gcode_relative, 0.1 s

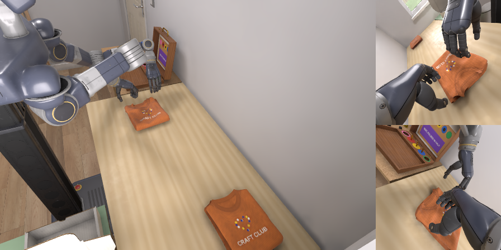R 354 192 111, 0 0 -100, 95 31 0, 55, tips 15 12 124, 21 82 125, 4 82 125, -13 83 121, -27 84 109. L 511 229 111, -2 -4 -100, 17 98 -5, 56, tips 15 -12 124, 21 -82 126, 4 -82 125, -12 -82 122, -27 -84 109. Base. Camera 198 -840 828, 35 65 -68, 90 -44 4

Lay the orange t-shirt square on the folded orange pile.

T1 G91 G1 X2.9 Y-1.8 Z-1.5 A0.0 B0.1 C-3.1 S54.9
T2 G91 G1 X-0.9 Y-3.8 Z-1.2 A0.2 B-0.1 C-0.5 S55.5
